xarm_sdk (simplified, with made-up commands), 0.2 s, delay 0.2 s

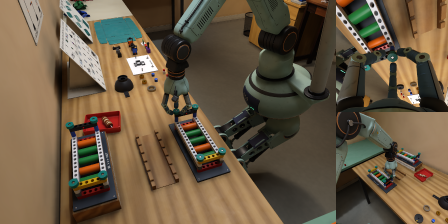R 452 147 105, 0 0 -100, 66 -76 0, 32, tips 0 -25 146, 22 8 146, -19 15 146. Base. Camera 647 838 683, -17 -75 -64, -97 25 -3
arm.set_servo_cartesian([452.5, 147.1, 104.8, 180.0, 0.2, 40.9])
arm.set_gripper_position(192)
arm.move_thumb(0.0, -24.6, 146.2)
arm.move_index(21.9, 8.2, 146.0)
arm.move_middle(-19.1, 14.9, 145.9)
base.move(0.0, 0.0, 0.0)

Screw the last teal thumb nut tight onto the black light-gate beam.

arm.set_servo_cartesian([453.6, 147.4, 109.2, 180.0, 0.2, 40.9])
arm.set_gripper_position(321)
arm.move_thumb(0.0, -39.7, 147.0)
arm.move_index(34.7, 19.7, 147.1)
arm.move_middle(-34.5, 20.4, 146.9)
base.move(0.0, 0.1, 0.0)
